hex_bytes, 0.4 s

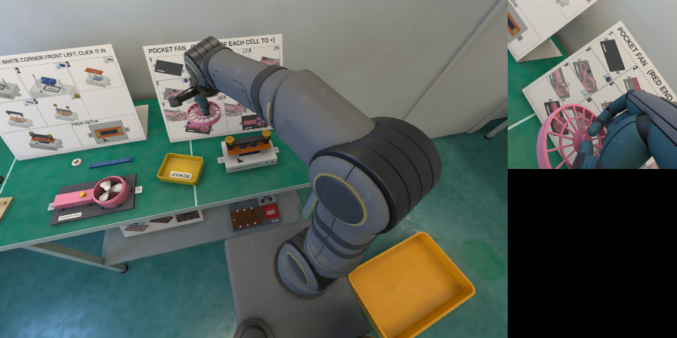R -134 401 443, 1 100 0, -43 0 90, 3, tips 15 27 90, 15 49 92, 5 37 53. Base. Camera 601, 0 84 54, 100 0 0

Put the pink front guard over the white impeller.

C927DB9827FD7F471EFFF800800800800800800800800800800800800
